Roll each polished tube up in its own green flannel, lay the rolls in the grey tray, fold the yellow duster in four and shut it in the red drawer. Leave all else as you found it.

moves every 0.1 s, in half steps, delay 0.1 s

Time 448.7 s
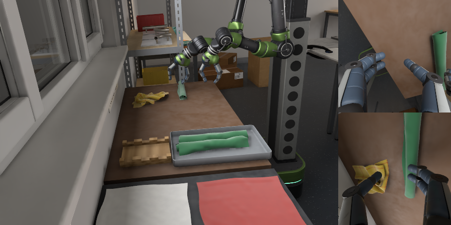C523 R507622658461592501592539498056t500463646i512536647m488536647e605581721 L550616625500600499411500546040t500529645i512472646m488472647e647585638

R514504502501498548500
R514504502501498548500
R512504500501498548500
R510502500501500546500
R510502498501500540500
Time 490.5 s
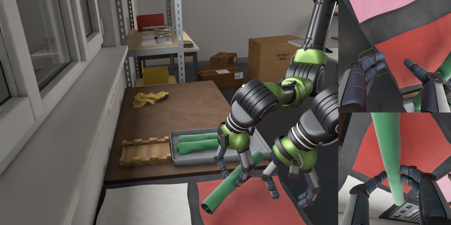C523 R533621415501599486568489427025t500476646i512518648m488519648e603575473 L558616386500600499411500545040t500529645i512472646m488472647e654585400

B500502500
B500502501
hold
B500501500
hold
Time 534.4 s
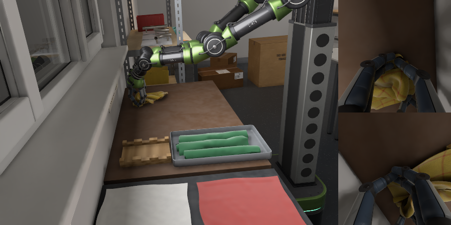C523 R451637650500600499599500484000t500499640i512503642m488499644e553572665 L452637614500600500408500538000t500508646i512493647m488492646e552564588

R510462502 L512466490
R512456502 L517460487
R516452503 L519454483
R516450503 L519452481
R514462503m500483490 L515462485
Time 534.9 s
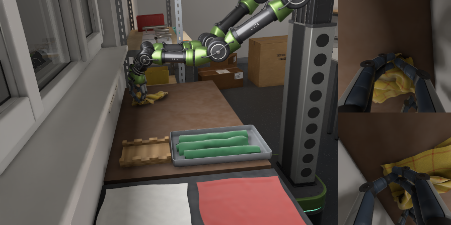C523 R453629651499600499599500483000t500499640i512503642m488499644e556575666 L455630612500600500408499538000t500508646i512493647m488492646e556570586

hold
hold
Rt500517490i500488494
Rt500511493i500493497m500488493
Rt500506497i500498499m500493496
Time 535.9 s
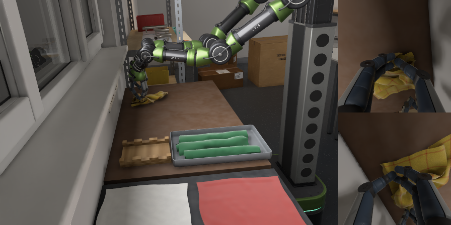C523 R453627651500600499599500483000t500493643i512510646m488502646e556576666 L456627610500600500408500538000t500508646i512493647m488492646e557572585

Rt500497502i500498501m500504502
Rm500503501
Rt500500501i500497501m500502501
Rt500502501i500495500
Rm500499500
Rt500501500i500499499
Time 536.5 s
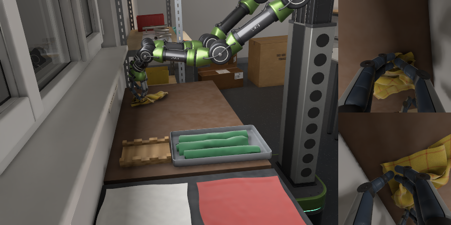C523 R453627651500600499599500483000t500492645i512507647m488506647e556576666 L456627610500600500408500538000t500508646i512493647m488492646e557572585

Rt500510495i500491496m500490496
Rt500520488i500483491m500482490
Rt500526483i500478488m500477487
Rt500521487i500483491m500482490
Rt500513492i500489494m500488493
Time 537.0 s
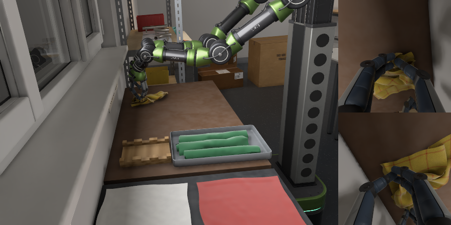C523 R453627651500600499599500483000t500499641i512500644m488499645e556576666 L456627610500600500408500538000t500508646i512493647m488492646e557572585

Rt500505497i500495497m500495497
Rt500501499i500499499m500499499
Rt500485506i500516506m500515505
Rt500461510i500546509m500536509
Rt500440507i500559506m500559506
Rt500447501i500558498m500559499
Rt500465495i500536493
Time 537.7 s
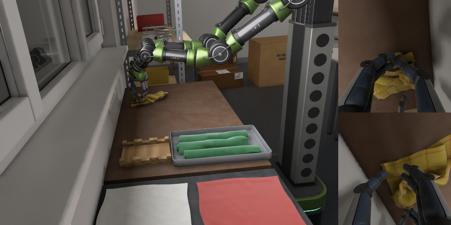C523 R453627651500600499599500483074t500454652i512547654m488542654e556576666 L456627610500600500408500538000t500508646i512493647m488492646e557572585

Rt500478494m500523493
Rt500488496i500507496
hold
Rt500507499i500494499m500493499
Rt500512500i500488500m500488500
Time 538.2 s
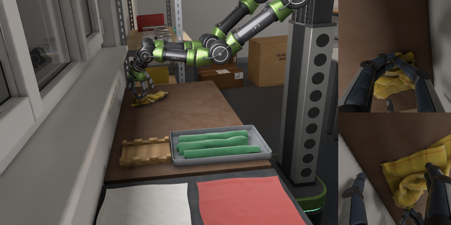C523 R453627651500600499599500483126t500426646i512572647m488573647e556576666 L456627610500600500408500538000t500508646i512493647m488492646e557572585

R502498500t500511500
Rt500511499i500490499m500490499
Rt500511499i500490499m500490499
Rt500511500i500489500m500490500
Rt500512500i500488500m500489500
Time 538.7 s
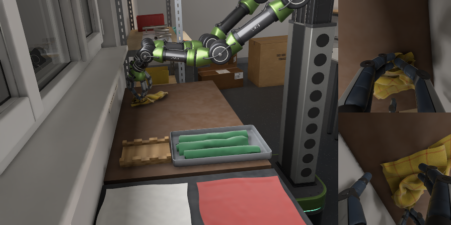C523 R453627651500600499599500483092t500445645i512554646m488554647e556576666 L456627610500600500408500538000t500508646i512493647m488492646e557572585

Rt500513500i500488500m500488500
Rt500512500i500488500m500489500
Rt500512500i500488500m500489500
Rt500512500i500488500m500488500
Rt500512500i500488500m500488500
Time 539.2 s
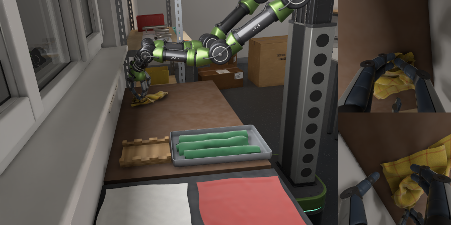C523 R453627651500600499599500483061t500461646i512538647m488540647e556576666 L456627610500600500408500538000t500508646i512493647m488492646e557572585

Rt500512500i500488500m500488500
Rt500511500i500488500m500488500
Rt500504499i500497499m500497499
Rt500513496i500490497m500489497
Rt500501500i500499500m500498500
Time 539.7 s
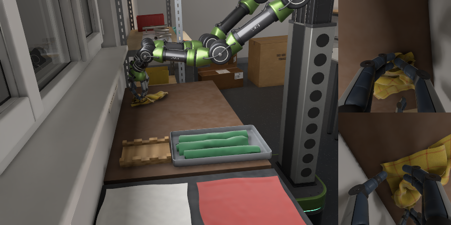C523 R453627651500600499599500483030t500477644i512523646m488525646e556576666 L456627610500600500408500538000t500508646i512493647m488492646e557572585

Rt500511497i500491498m500491498
Rt500497502i500500501m500500501
Rt500505499i500496499m500496499
R502500500t500495502i500503501m500502501
Ri500502501
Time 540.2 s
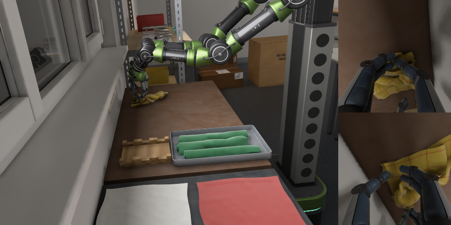C523 R453627651500600499599500483019t500482644i512518645m488519645e556576666 L456627610500600500408500538000t500508646i512493647m488492646e557572585

R500502500m500502501
R498504500
R498506500
R498506500
R498506500
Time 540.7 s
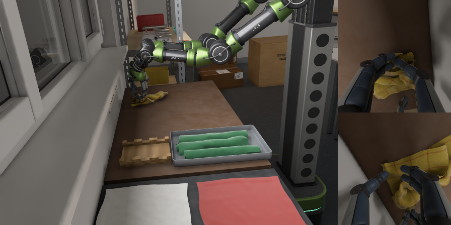C523 R453628651500600499599500483025t500478645i512521646m488521646e556575666 L456627610500600500408500538000t500508646i512493647m488492646e557572585

R498504500
R498504500
R498504500
R498506500
R498506500
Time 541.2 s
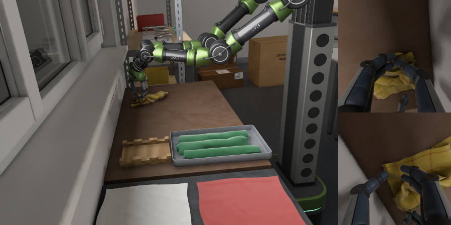C523 R452629651500600499599500483025t500478645i512521646m488521646e555574666 L456627610500600500408500538000t500508646i512493647m488492646e557572585

R498506500
R498506500
R498506498
R498506498
R498504498
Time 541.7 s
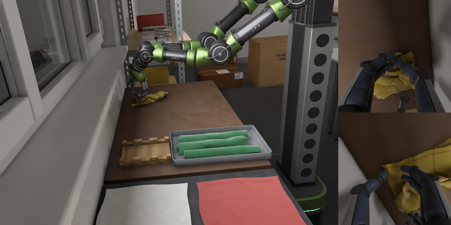C523 R451631651500600499599500483025t500478645i512521646m488521646e554573665 L456627610500600500408500538000t500508646i512493647m488492646e557572585

R498504500
R498504500
R500504500
R500504500
hold
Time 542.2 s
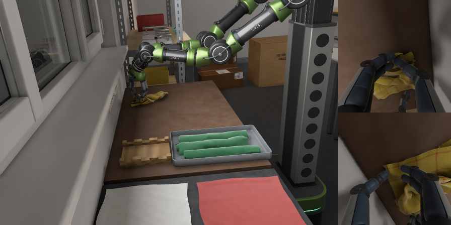C523 R450632651500600499599500483025t500478645i512521646m488521646e553572665 L456627610500600500408500538000t500508646i512493647m488492646e557572585

hold
hold
hold
hold
hold
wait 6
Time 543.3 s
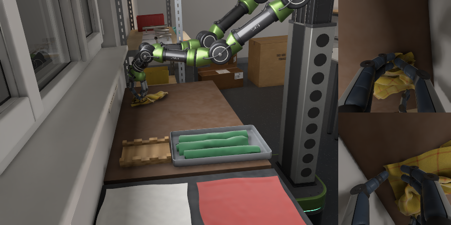C523 R450632651500600499599500483025t500478645i512521646m488521646e553572665 L456627610500600500408500538000t500508646i512493647m488492646e557572585

hold
hold
hold
hold
hold
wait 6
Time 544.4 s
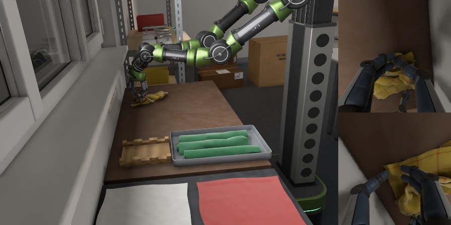C523 R450632651500600499599500483025t500478645i512521646m488521646e553572665 L456627610500600500408500538000t500508646i512493647m488492646e557572585

hold
hold
hold
hold
hold
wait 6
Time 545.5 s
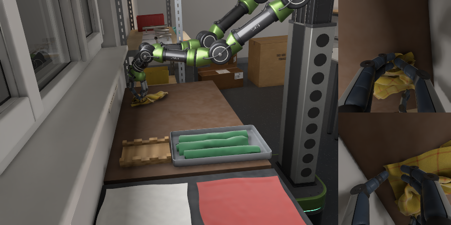C523 R450632651500600499599500483025t500478645i512521646m488521646e553572665 L456627610500600500408500538000t500508646i512493647m488492646e557572585

hold
hold
hold
hold
hold
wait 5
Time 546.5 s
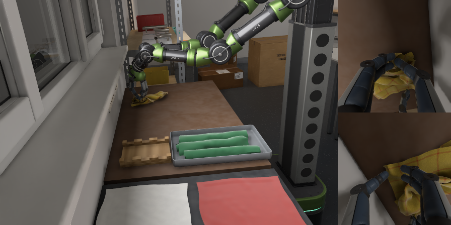C523 R450632651500600499599500483025t500478645i512521646m488521646e553572665 L456627610500600500408500538000t500508646i512493647m488492646e557572585

hold
R502506500
R502514498
R504520498
R504520498
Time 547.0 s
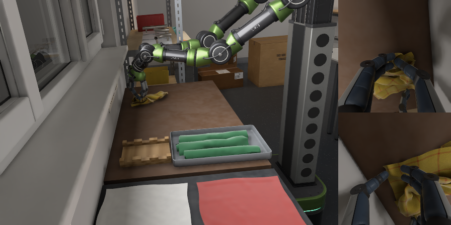C523 R450634651500600499599500483025t500478645i512521646m488521646e553571665 L456627610500600500408500538000t500508646i512493647m488492646e557572585

hold
R504506500
hold
hold
hold
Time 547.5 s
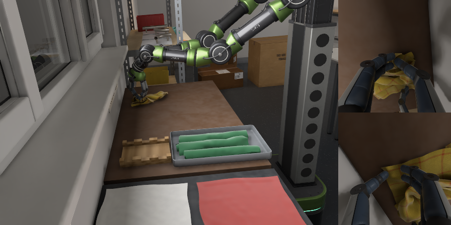C523 R450636651500600499599500483025t500478645i512521646m488521646e553571665 L456627610500600500408500538000t500505645i512494647m488494645e557572585

R502498500 Lt500472481
hold
R502502500
R504506500
R504510500
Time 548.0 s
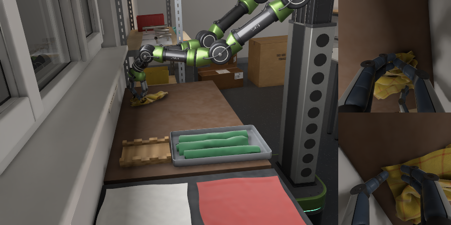C523 R450637651500600499599500483025t500478645i512521646m488521646e552571665 L456627610500600500408500538000t500505645i512494647m488494645e557572585

R504512500
R504512500
R504510500
hold
R504508500t500499501i500501501
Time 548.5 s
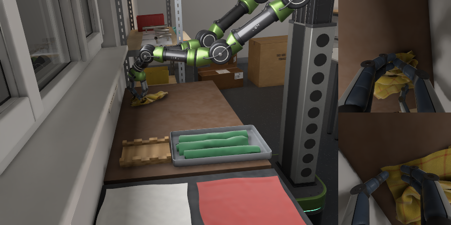C523 R450638651499600499599501483025t500479645i512520646m488521646e552570665 L456627610500600500408500538000t500505645i512495646m488494645e557571585

R504506500t500498501
Rm500500501
Li500523487
hold
Rt500497501
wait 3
Ri500501501
Rt500503500i500497501m500495500
Rt500505500i500495500
R506506500t500505500i500495500m500494500
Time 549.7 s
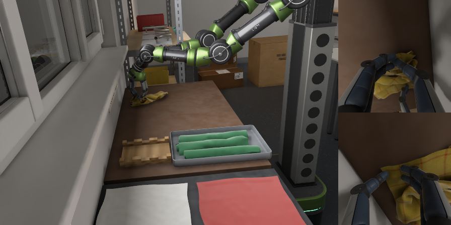C523 R450637651499600499599501483023t500479646i512520647m488519647e552570665 L456627610500600500408500538000t500505645i512495646m488494645e557571585

R506504500t500505500i500495500m500494500
Rt500505500i500495500m500495500
Rt500505500i500495500m500495500
Rt500505500i500495500m500494500
Rt500505500i500495500
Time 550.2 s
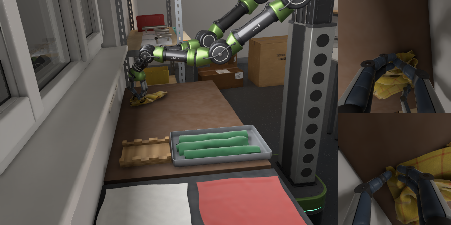C523 R450637650499600499599501483008t500487645i512512646m488512647e552570665 L456627610500600500408500538000t500505645i512495646m488494645e557571585

R504504502t500505500i500495500m500494500
Rt500505500i500495500m500494500
Rt500505500i500495500m500494500
R506504502502500498500t500505500i500495500m500494500
Rt500500499i500494499m500494499
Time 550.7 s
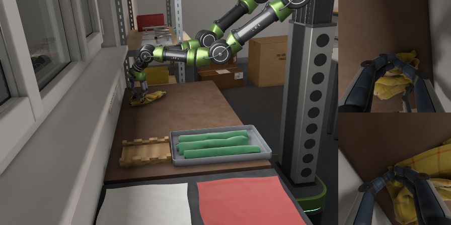C523 R450637650499600499599501483000t500492646i512507647m488505648e552570665 L456627610500600500408500538000t500505645i512495646m488494645e557571585

Rt500500499i500493499
Rt500509496i500493497m500493496
R504504502t500521490i500486493m500486492
Rt500530482i500479487m500479487
Rt500528482i500479488m500478487
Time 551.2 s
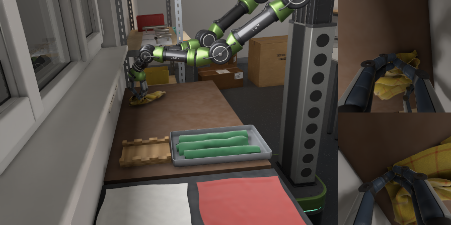C523 R450638651500600500599500483000t500496644i512502646m488501646e552570665 L456627610500600500408500538000t500505645i512495646m488494645e557571585

Ri500480488
R506502500
R506504500
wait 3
R504506502
hold
hold
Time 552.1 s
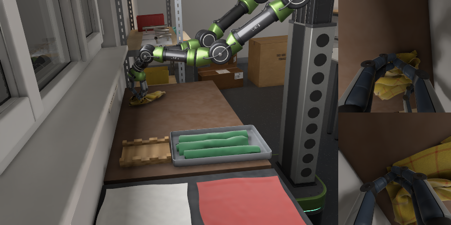C523 R450638651500600500599500483000t500497644i512501645m488501646e552570665 L456627610500600500408500538000t500505645i512495646m488494645e557571585

hold
hold
R506504500
hold
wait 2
R504498500500500500500
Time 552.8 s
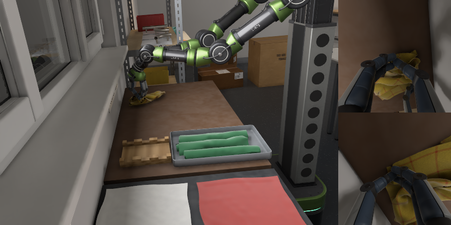C523 R450638651500600500599500483000t500497644i512501645m488501646e552570665 L456627610500600500408500538000t500505645i512495646m488494645e557571585

R506498502
R508494502
R508488502
R510478502
R512470500
R516464501
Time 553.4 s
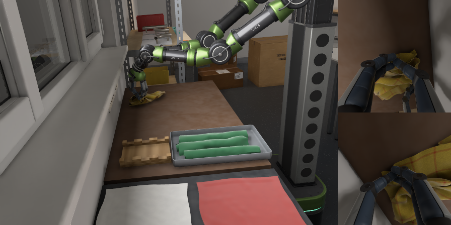C523 R450636651500600500599500483000t500497644i512501645m488501646e553572665 L456627610500600500408500538000t500505645i512495646m488494645e557572585

R518460501
R518458503
R518460503
R514466503
R512474500
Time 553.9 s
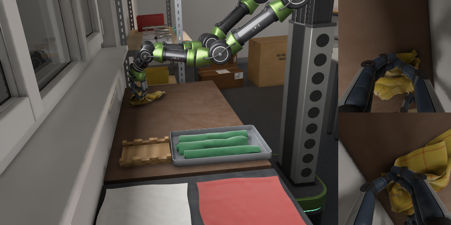C523 R453628651499600500599500483000t500497644i512501645m488501646e556576666 L456627610500600500408500538000t500505645i512495646m488494645e557572585

hold
R506492500
hold
hold
R504492500 L506492496
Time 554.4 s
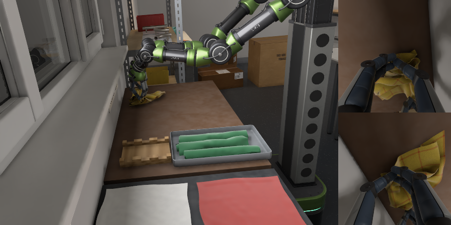C523 R454627651500600500599500483000t500497644i512501645m488501646e557576666 L456627610500600500408500538000t500505645i512495646m488494645e557572585

R508484498 L510484492
R512472494500498500500 L517472485
R518460493 L523460477500502500500
R524448491500496500500 L529446471
R526438489500496500500 L535438465
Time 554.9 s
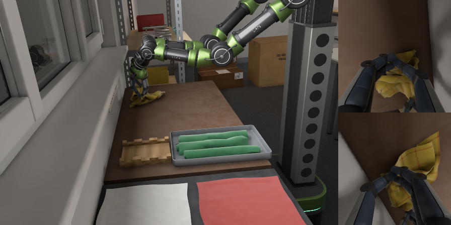C523 R457620650500600500599500485000t500497644i512501645m488501646e558578665 L459621607500600500408499539000t500505645i512495646m488494645e560575584

R528432489500496500500 L535430463500502500500
R528426489500496500500 L535426461
R526422487500496502500 L533420463500502502500
R522416487500494502500 L533416467498500502500
R520410487500494504500 L531410469498500504500
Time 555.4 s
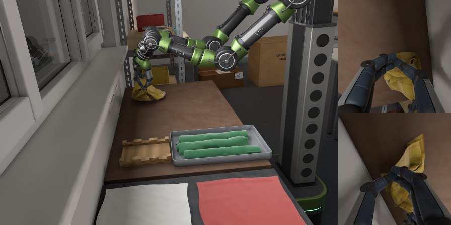C523 R461608648499600500599501487000t500497644i512501645m488501646e560579665 L465608601498600500408498540000t500505645i512495646m488494645e563579580

R519406487500494504500 L529406469498498504500
R519404487500494506500 L527404469500498506500
R519404487500492506500 L525404471500498506500
R519402485500492506500 L525402471500498506500
R517402485502492506500 L525402471500498506500
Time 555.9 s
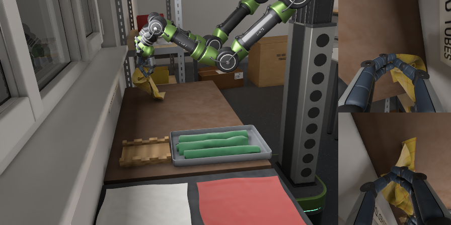C523 R464590646495600500600505492000t500497644i512501645m488500646e558577663 L469590595494600500408495538000t500505645i512495646m488494645e563579578

R517402485500494506500 L527402471500498506500
R517404487500494506500 L527404471500498506500
R516410489500494506500 L525412473500498504500
R514420489 L521420477500498504500
R512438492500496504500 L517436483
